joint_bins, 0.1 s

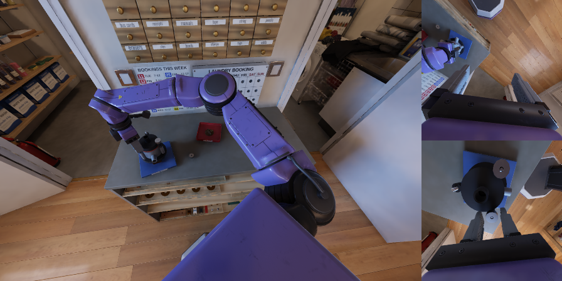R joints 110 11 64 68 89 94 108, 581 -40 163, 0 0 -100, -100 -5 0, 38. L joints 152 -1 14 47 44 -133 61, 539 171 484, 0 0 -100, 0 100 0, 94. Torso joints 778. Base. Head -40 50. Camera 108 -49 630, 49 -41 -77, -64 -77 0

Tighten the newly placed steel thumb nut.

128 128 128 128 128 128 83 103 128 128 128 129 128 128 128 255 128 128 128 128 128 128
